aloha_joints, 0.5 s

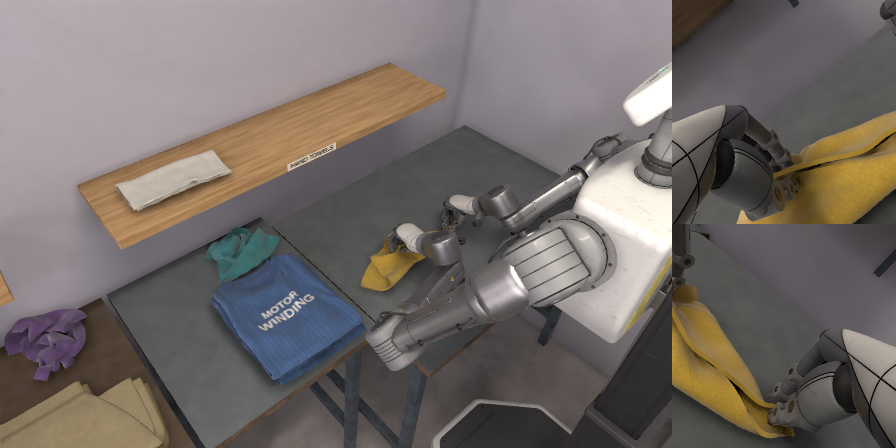R joints 35 50 -82 108 -9 -60 97, 568 -186 25, 17 1 -98, 98 5 17, 0, tips 17 41 136, 25 55 136, 7 57 137, -11 51 132. L joints 29 23 -73 96 -24 -68 86, 584 5 34, 34 -3 -94, -94 9 -34, 2, tips 18 -46 131, 24 -65 135, 6 -64 134, -11 -60 131. Torso joints 813. Base. Camera -147 858 1139, 57 -47 -67, -63 -77 0
[0.508, 0.401, -1.274, 1.667, -0.416, -1.190, 1.503, 0.02, 0.018, -0.046, 0.131, 0.024, -0.065, 0.135, 0.006, -0.064, 0.134, -0.011, -0.060, 0.131, 0.607, 0.878, -1.432, 1.891, -0.159, -1.053, 1.687, 0.00, 0.017, 0.041, 0.136, 0.025, 0.055, 0.136, 0.007, 0.057, 0.137, -0.011, 0.051, 0.132, 0.813, 0.000, 0.000, 0.000]

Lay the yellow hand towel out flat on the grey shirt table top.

[0.515, 0.419, -1.250, 1.751, -0.384, -1.245, 1.453, 0.00, 0.019, -0.059, 0.126, 0.023, -0.052, 0.131, 0.006, -0.058, 0.132, -0.011, -0.060, 0.131, 0.633, 0.908, -1.412, 1.952, -0.108, -1.084, 1.656, 0.00, 0.021, 0.074, 0.124, 0.022, 0.040, 0.130, 0.006, 0.047, 0.132, -0.011, 0.051, 0.132, 0.813, 0.000, 0.000, 0.000]
